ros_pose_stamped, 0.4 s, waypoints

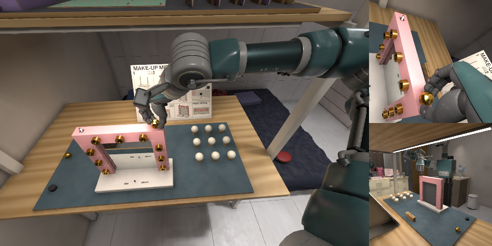R 450 -40 289, 0 0 -100, 81 58 0, 22, tips 15 30 125, 24 69 125, 6 66 126, -10 40 66, -22 39 60. Base. Head -17 45. Camera 131 -27 594, 68 -21 -71, -29 -96 0
pose: {position: {x: 0.4504, y: -0.0401, z: 0.2892}, orientation: {x: 0.458, y: 0.889, z: 0.001, w: 0.000}}
gripper: {position: 0.0224}
thumb: {thumb_x: 0.0149, thumb_y: 0.0301, thumb_z: 0.1246}
index: {index_x: 0.0239, index_y: 0.0692, index_z: 0.1253}
middle: {middle_x: 0.0064, middle_y: 0.0658, middle_z: 0.1260}
ring: {ring_x: -0.0102, ring_y: 0.0399, ring_z: 0.0659}
little: {little_x: -0.0217, little_y: 0.0386, little_z: 0.0600}
base: {forward: 0.0000, left: 0.0000, turn_left: 0.000}
head: {pan: -0.299, tilt: 0.780}

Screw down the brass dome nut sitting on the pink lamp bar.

pose: {position: {x: 0.4484, y: -0.0388, z: 0.2881}, orientation: {x: 0.719, y: 0.695, z: -0.002, w: -0.003}}
gripper: {position: 0.0031}
thumb: {thumb_x: 0.0160, thumb_y: 0.0436, thumb_z: 0.1199}
index: {index_x: 0.0228, index_y: 0.0550, index_z: 0.1234}
middle: {middle_x: 0.0064, middle_y: 0.0597, middle_z: 0.1230}
ring: {ring_x: -0.0102, ring_y: 0.0399, ring_z: 0.0629}
little: {little_x: -0.0207, little_y: 0.0386, little_z: 0.0570}
